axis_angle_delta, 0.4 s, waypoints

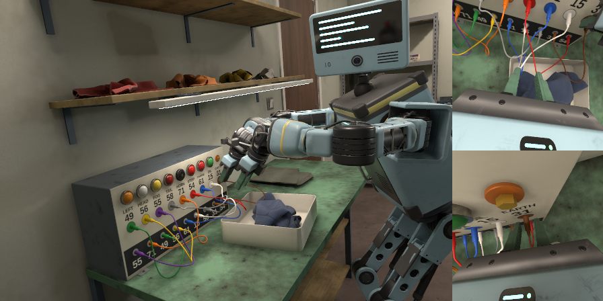R 669 -52 170, 49 -28 -82, -52 -86 -1, 27. L 592 173 211, 48 -29 -83, -52 -86 0, 30. Base. Camera 555 1254 560, 7 -98 -20, -99 -5 -10

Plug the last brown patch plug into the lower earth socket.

right position: -0.3 0.2 0.2; rotation: -0.86 -0.41 0.30 0.4
left position: 0.0 0.0 0.0
base: 0.0 0.0 0.0
